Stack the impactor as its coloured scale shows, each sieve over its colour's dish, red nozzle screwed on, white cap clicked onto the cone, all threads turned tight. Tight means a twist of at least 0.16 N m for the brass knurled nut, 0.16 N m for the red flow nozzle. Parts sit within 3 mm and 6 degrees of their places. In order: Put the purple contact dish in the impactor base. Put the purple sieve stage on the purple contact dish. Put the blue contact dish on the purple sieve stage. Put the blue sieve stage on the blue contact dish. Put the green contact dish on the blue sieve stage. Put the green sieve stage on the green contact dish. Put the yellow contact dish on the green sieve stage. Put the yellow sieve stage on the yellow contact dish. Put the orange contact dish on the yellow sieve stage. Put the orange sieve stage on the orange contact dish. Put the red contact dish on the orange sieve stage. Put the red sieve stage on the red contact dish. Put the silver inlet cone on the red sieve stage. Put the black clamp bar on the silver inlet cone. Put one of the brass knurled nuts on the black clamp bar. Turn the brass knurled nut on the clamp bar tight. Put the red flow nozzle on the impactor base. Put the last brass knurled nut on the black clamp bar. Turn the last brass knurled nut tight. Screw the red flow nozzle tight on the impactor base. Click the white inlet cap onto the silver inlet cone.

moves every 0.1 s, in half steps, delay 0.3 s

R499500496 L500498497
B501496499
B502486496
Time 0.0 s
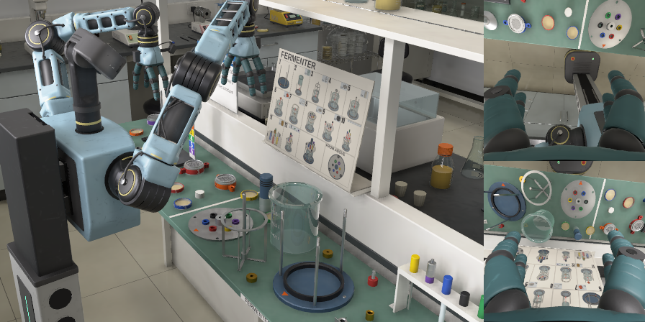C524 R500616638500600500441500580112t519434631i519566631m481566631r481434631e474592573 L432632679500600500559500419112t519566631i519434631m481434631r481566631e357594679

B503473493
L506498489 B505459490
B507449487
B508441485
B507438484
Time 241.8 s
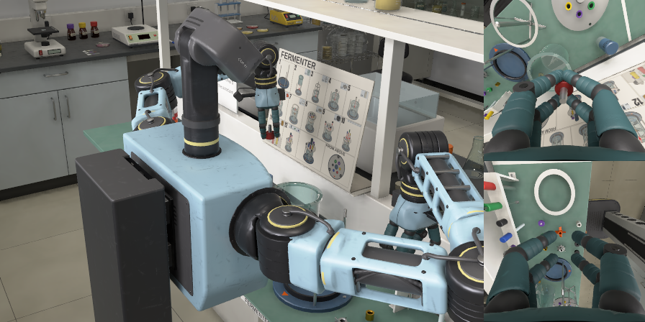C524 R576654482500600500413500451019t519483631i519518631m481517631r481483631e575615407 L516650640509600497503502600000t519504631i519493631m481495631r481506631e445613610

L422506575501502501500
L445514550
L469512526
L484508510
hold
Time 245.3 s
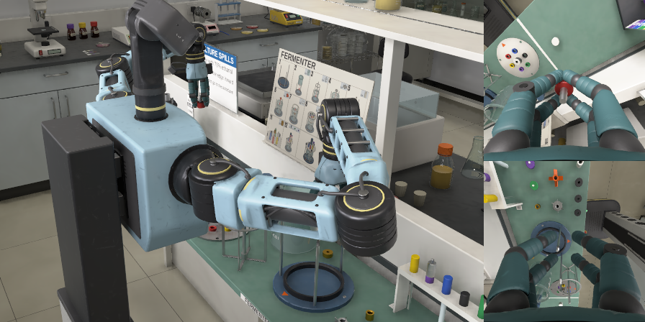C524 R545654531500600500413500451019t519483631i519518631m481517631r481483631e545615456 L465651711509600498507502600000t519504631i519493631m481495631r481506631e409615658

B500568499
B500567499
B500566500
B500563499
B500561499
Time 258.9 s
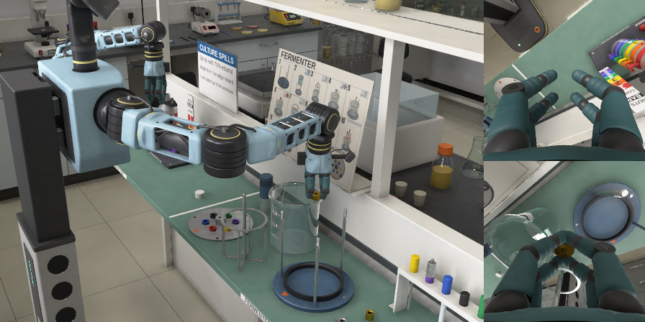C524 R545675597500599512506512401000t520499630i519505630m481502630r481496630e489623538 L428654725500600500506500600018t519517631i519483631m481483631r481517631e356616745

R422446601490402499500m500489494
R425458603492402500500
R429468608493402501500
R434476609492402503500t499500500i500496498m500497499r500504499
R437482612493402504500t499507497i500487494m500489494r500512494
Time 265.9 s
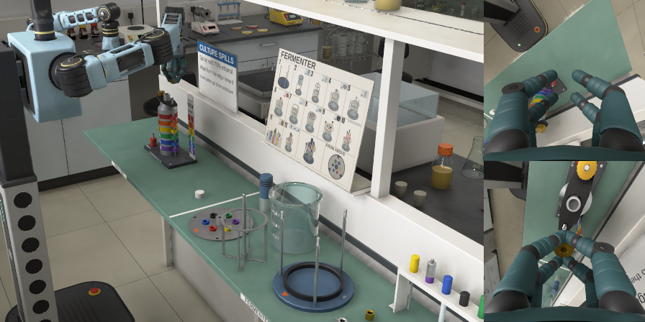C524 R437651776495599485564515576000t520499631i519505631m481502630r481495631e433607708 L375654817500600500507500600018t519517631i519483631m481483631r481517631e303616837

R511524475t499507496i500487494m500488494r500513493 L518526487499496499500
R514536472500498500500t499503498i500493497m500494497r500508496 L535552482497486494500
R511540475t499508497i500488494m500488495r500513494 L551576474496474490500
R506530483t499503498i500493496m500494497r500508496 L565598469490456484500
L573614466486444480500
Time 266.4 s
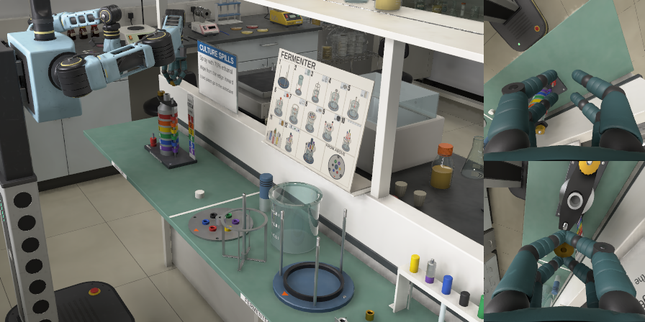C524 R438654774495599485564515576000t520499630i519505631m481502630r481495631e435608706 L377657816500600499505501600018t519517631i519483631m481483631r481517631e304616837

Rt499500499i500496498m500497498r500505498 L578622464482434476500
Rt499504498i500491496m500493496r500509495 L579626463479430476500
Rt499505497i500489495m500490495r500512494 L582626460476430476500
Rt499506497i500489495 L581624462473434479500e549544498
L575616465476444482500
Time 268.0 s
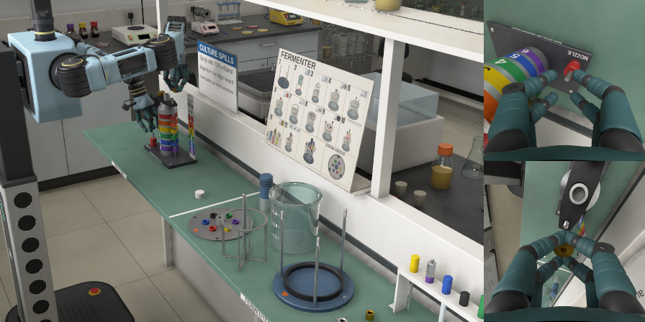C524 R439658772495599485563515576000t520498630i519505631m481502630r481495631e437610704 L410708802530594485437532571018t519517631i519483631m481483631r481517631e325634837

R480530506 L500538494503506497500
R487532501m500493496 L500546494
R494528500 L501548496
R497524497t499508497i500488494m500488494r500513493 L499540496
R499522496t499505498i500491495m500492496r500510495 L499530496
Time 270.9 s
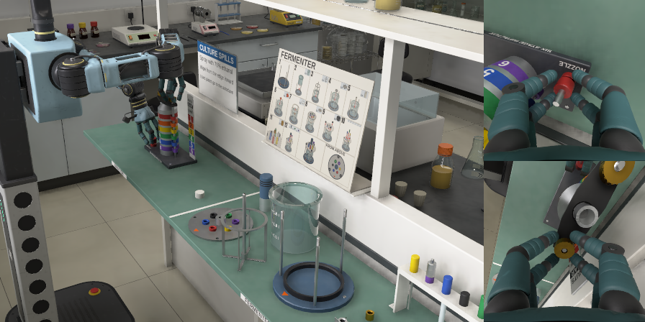C524 R435669774500600500550500586014t519485631i519515631m481516631r481485631e441615697 L411721802531594485439532573018t519517631i519483631m481483631r481517631e328639835

R500498497500508500500t500506500i500495500r500505500 L499498499503508500500t500496500i500504500m500504500r500494499
R500498497500512500500t500506500i500495500m500495500r500505500 L500498497504510499500t500496500i500504500m500504500r500494499
R500498497500520500500t500505499i500495500m500495500r500505500 L500500497507518496500t500496500i500504500m500504500r500495500e507490501
R499500496500558500500i500495500m500495500r500505500 L500500497518554490500t500496500i500504500m500504500r500496500
R499500496500600500500i500499500m500495500r500504500 L499498499531594486500t500496500i500504500m500504500r500496500
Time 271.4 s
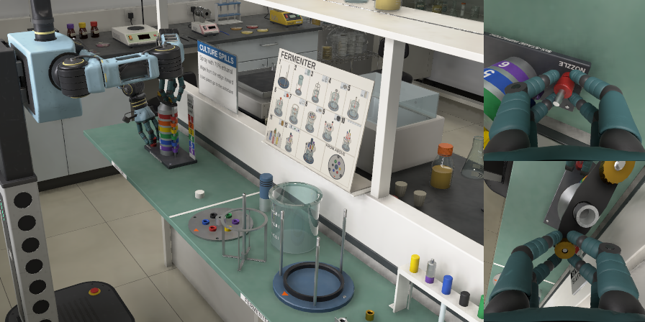C524 R435669773500600500552500586004t519490632i519511631m481512631r481489631e441615697 L411721802531594485440531574011t519514631i519486631m481487631r481513631e328639835

R499500496500632500500t500512494i500483491m500484492r500516492 L500498497541624482500t500496500i500504500m500505500r500495500
R500498497501646499500t500523487i500469479m500469479r500530479 L499498496544638479500t499500500i500504500m500499500r500501500
R500498497501650499500t500530479i500460465m500460465r500539466 L499498496545642477500i500504500e513484501
R499496496501652499500t499526481i500463468m500464468r500535469 L497500497548644477500t500489495i500516492m500516492r500483491
R499496496500652500500 L499498499548642477500t500478488i500530479m500533479r500466478
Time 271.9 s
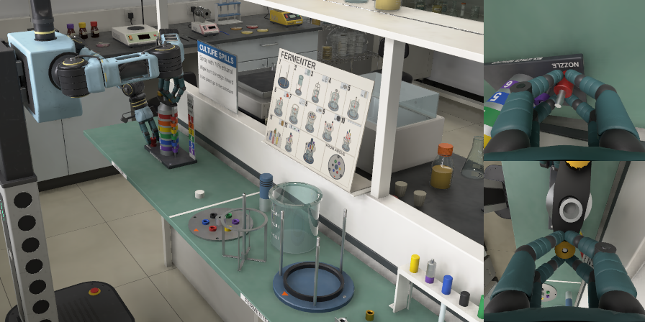C524 R435669773500600500585500553000t519494631i519507631m481507632r481494631e441615697 L411721802531594485480521596000t519508631i519492631m481492631r481507631e329637836

R499496496500652500500 L499498499548642477500t500472481i500538467m500541467r500458465e513482501
R499496496500652500500 L499498499547642476500t500477483i500536469m500538468r500460466
R499496496501652499500 L499496499547644476500
R499496496501652499500r500534470e497488503 L499496499547644476500t499478485i500537468m500536469e514480500
R499496496500652500500 L499496499547644476500
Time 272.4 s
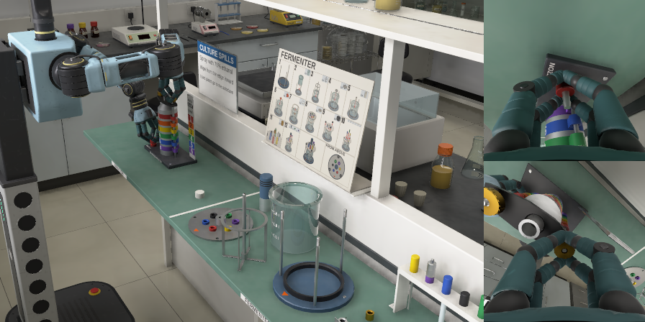C524 R435669774500600500587500450000t520498630i519504630m481504630r481498629e441614697 L411721802531594485573487567000t519502628i519496630m481496630r481506630e331634836

R499496496500652500500 L500498497547642476500
R499496496500652500500 L500498497547642476500e514480500
R499496496500652500500 L499498496548642477500
R499496496500652500500 L497498497548644477500
R499496496500652500500 L497498497548644477500
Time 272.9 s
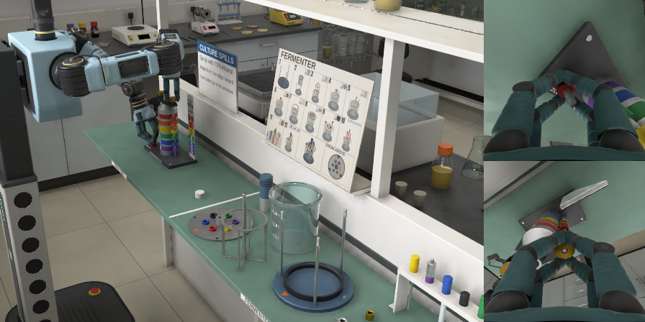C524 R435669774500600500496500400000t520497630i519504630m481504630r481498629e441612697 L411721802531594484588466467000t519501627i519494631m481496629r481505630e333630836

R499496496500652500500 L497500497544636479500e516478499
R499496496500652500500 L497500497532598484500t499482487
R497496494501652499500
R497496494501652499500e497482500 L499500499507520496500
R497496494500652500500 Li500539466
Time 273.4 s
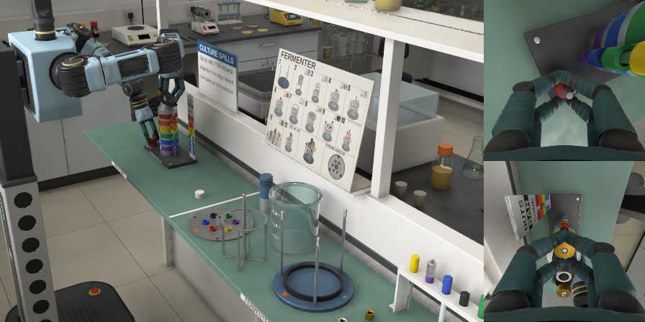C524 R436669774500600500410499457000t520497629i519505630m481504630r481499629e441611697 L411721802530594485509481402000t519499626i519494631m481497629r481506630e336626836

R497496497500652500500
R497496497500644500500
R497496497500604500500
Ri500461466 L499500499
hold
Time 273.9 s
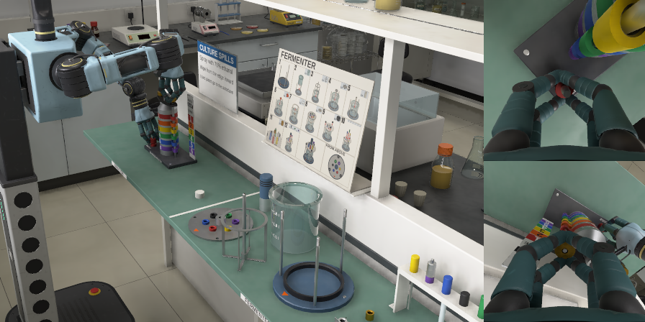C524 R436669774500600500420500560000t520498629i519505631m481505630r481499629e440608697 L411721802530594485485489402000t520499626i519492631m481496629r481506630e337625836

R497496497503506500500
hold
Rt499524484i500462469m500465472r500532474
Rt499520488i500467476m500470478r500526480
R497496497500496500500t499517490i500471479m500473481r500523483 L499500499500496500500t499485490i500538470m500533474r500464471
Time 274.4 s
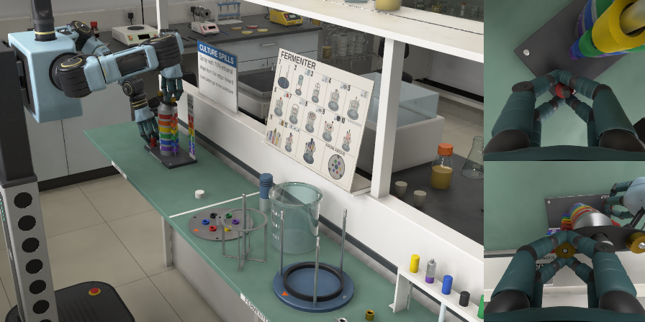C524 R436669773500600500454500589000t520498629i519506631m481505630r481499629e440607697 L411721802530594485485489402000t520499626i519492632m481496629r481505630e337625836

R497496497500492500500t499505496i500485490m500487491r500510493 L499500499497492500500t499496498i500523485m500518488r500479486
R497498497500490500500t499491501i500502498m500504499r500493501 L499500499497490500500t499511504i500502497m500497499r500501498
R496498499500488500500t499486503i500508500m500510501r500486503 L499502499496488501500t499516506i500493500m500489502r500509501
R497496497499464499500t499486503i500511501m500513502r500485503 L497502497489464506500t499514505
R499498496499422499500t499490502i500510502m500512502r500486503 L497500494476424513500t499512503m500491502r500507501
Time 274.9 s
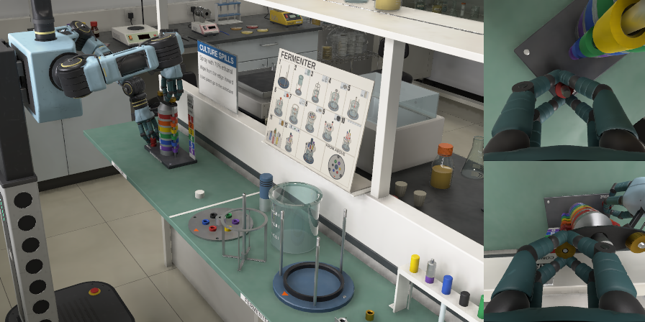C524 R436669773500600500453499588000t520499629i519507631m481505630r481499628e440608697 L411721802530594485486489402000t520499626i519492632m481496629r481506630e337625836

R499500496500382500500t499497500i500505501m500505501r500493501 L499498496466388517500i500497500
R500500497500360500500i500501500m500500501r500499500 L500498497458370520500t500501500m500498500
R500500497500352500500t500502500m500498500r500502500 L499500499456362521500e487516501
R500498497500350500500i500499500 L499500499453360521500
R499500496500350500500 L499498499455360523500t500499500
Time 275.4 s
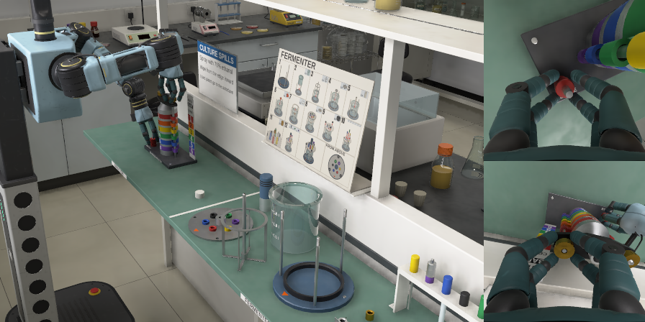C524 R435669773500600500424500565017t518483631i519516631m481517631r481483631e440608697 L411721802530594485522478405015t519516631i519485632m481485631r481514631e336627836

R499500496500350500500 L500498497455360523500
R497500497500350500500 L500498497455360523500e493516499
R499498499500350500500 L500498497455360523500
R500498497500350500500 L499500499455358523500
R500498497500350500500 L500498497455358523500
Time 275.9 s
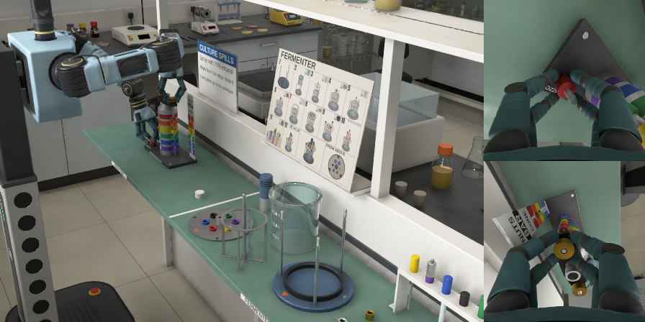C524 R435669773500600500406499465014t518485631i519515631m481515631r481484631e441611697 L411721802531594485591466477014t519515631i519485631m481485631r481515631e333631836

R499500496500350500500 L499498499455358523500e493516499
R499500496500350500500 L500498497455360523500
R499500496500348500500 L499500496455360523500
R500498497500348500500 L499500496455360523500
R499498499501350501500 L500498497453360521500e494514497
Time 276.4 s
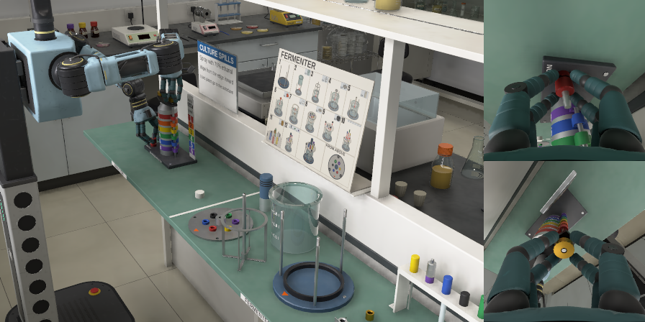C524 R435669774500600499486499401014t518485631i519515631m481515631r481485631e441612697 L411721802531594485567490574014t519515631i519485631m481485631r481515631e331634836

R499498499501350501500 L499498499453360521500
R499500496500350500500 L499498499463384517500
R499500496500350500500 L499500499477426511500
R500498497500350500500 L500498497
R500498497500350500500
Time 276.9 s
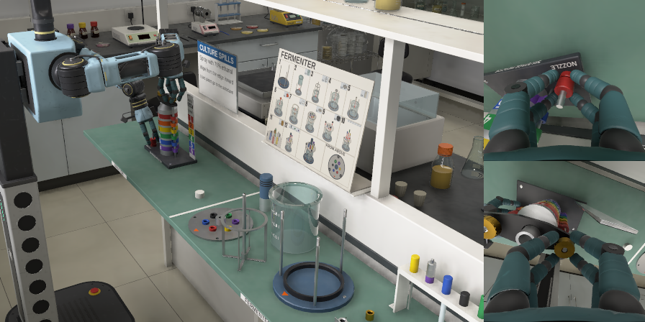C524 R435669774500600500580500441014t518485631i519515631m481515631r481485631e441614697 L411721802531594485473524593014t519515631i519485631m481485631r481515631e329637835

R500498497500348500500
R499500496500348500500 L500498497500500500500
R499500496500350500500
R499500496500350500500
R500498497500376500500
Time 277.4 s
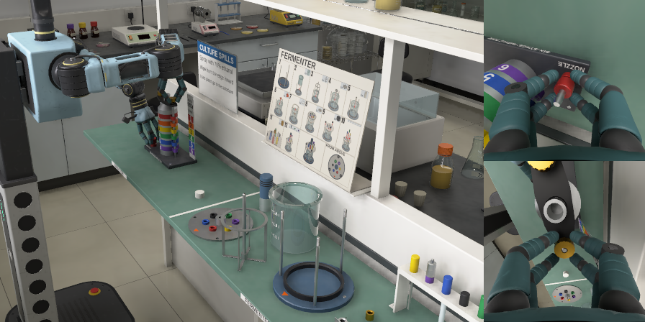C524 R436669774500600500590500543014t518485631i519515631m481515631r481485631e441615697 L411721802531594486443530577014t519515631i519485631m481485631r481515631e328639835

R499498499500420500500
hold
hold
hold
hold
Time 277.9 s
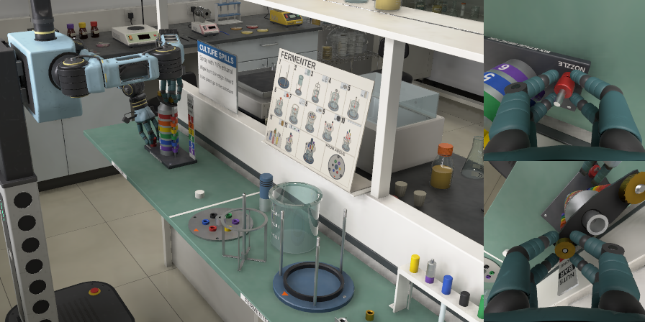C524 R436669773500600500518500598014t518485631i519515631m481515631r481485631e441616697 L411721802531594486443530577014t519515631i519485631m481485631r481515631e328639835

R500498497500506500500t500505500i500495500m500495500r500506500 L499500499500504500500t500495500i500505500m500504500r500495500
R500498497500510500500 L499500499501508499500
R499498496500512500500t500506500i500495500m500495500r500506500 L499498499504510499500t500495500i500505500m500504500
R499500496500520500500t500506500i500495500m500495500r500506500 L497498497507518496500t500495500i500505500m500504500r500495500
R499500496500556500500t500506500i500495500m500495500r500506500 L499498496517554491500t500495500i500505500m500504500r500495500
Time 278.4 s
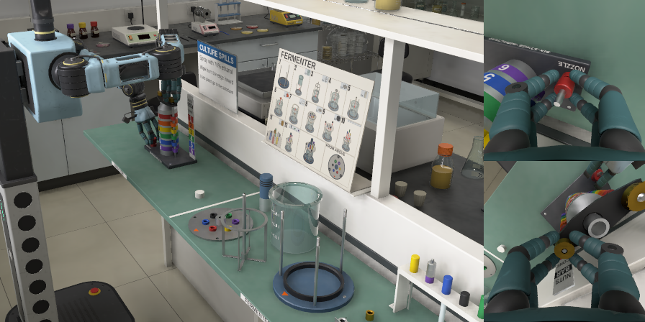C524 R435669774500600500515500599010t518488631i519513631m481513631r481487632e441616697 L411721802531594485444530577010t519513631i519487631m481486631r481513631e328639835

R500500497500598500500i500495500m500494500 L499498496531592486500t500495500i500505500m500504500r500495500e508486503
R500498497500630500500t500507497i500490496m500490496r500510496 L500498497541622482500i500504500m500505500r500496500
R500498497500646500500t500519489i500474484m500473484r500526484e499490499 L500498497545636477500m500505500r500500499
R499500496501650499500t500529481i500461470m500461469r500539469 L499500499545640477500t500489494i500518491m500516492r500483491
R499498496501650499500t500530479i500460466m500459465r500540465 L499500499545640477500t499479486i500533477m500530479r500468478e513482501
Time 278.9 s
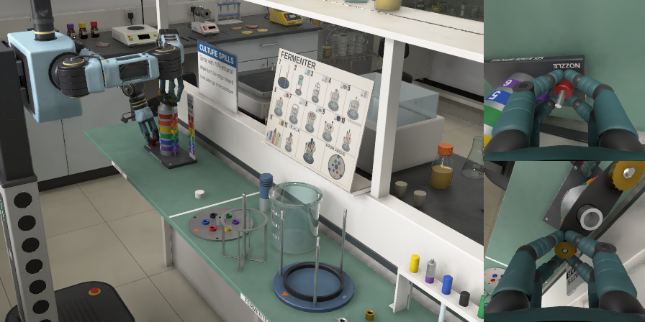C524 R435669774500600500550500587000t519494632i519507632m481508632r481494632e441616697 L411721802531594485476523594000t519506632i519492632m481491631r481508632e328638835

R499498496501650499500t499527480 L499498499547640476500t499476483i500538470m500534473r500463472
R499498496503650500500 L499498499547640476500t499475482i500540467m500535470r500462469
R499498496501652501500 L500498500547640476500i500540465m500536469r500461467
R499498496500652500500 L500498500547640476500e516478501
R499498496500652500500r500537467 L500498500547642476500
